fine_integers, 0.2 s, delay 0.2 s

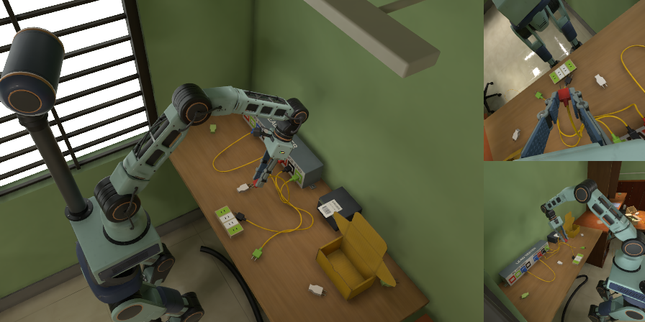R 492 -72 197, -45 -2 -89, 34 92 -19, 26. Base. Camera -63 -806 1378, 35 54 -76, 85 -53 1
49238,-7152,19697,-5336,-26350,1573,2550,0,0,0

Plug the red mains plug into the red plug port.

50498,1123,21488,-12908,-25121,-1468,0,-2,2,0
